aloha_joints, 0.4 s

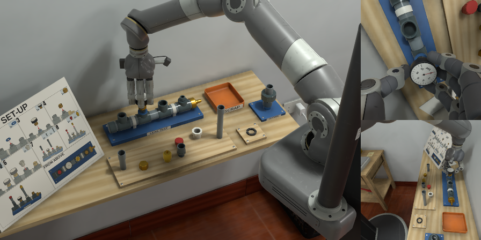R joints 8 65 32 65 -49 70 -137, 739 110 126, -4 4 -100, -78 62 6, 43, tips 0 -29 175, 30 19 176, 0 37 179, -30 17 175. Torso joints 874. Base. Camera -484 941 1395, 56 -46 -68, -64 -77 -1
[0.148, 1.133, 0.551, 1.141, -0.860, 1.223, -2.400, 0.28, 0.000, -0.029, 0.175, 0.030, 0.019, 0.176, 0.000, 0.037, 0.179, -0.030, 0.017, 0.175, 0.874, 0.000, 0.000, 0.000]

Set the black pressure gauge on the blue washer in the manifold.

[0.144, 1.148, 0.546, 1.132, -0.859, 1.217, -2.394, 0.18, 0.000, -0.009, 0.168, 0.030, 0.013, 0.174, 0.000, 0.011, 0.172, -0.030, 0.015, 0.174, 0.874, 0.000, 0.000, 0.000]
